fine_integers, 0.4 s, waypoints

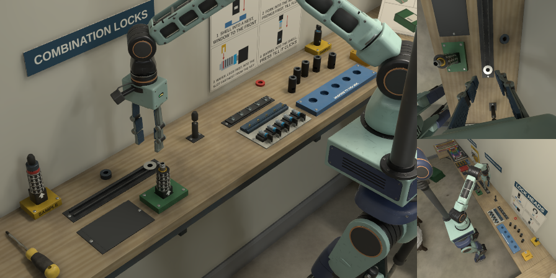R 481 391 101, 0 -1 -100, 98 22 -1, 48. Base. Camera -614 1270 1154, 57 -56 -60, -71 -71 0
48099,39089,10147,19660,24490,-135,4844,0,0,0

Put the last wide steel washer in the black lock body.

48615,39071,6537,22200,22208,-117,4844,-1,0,0
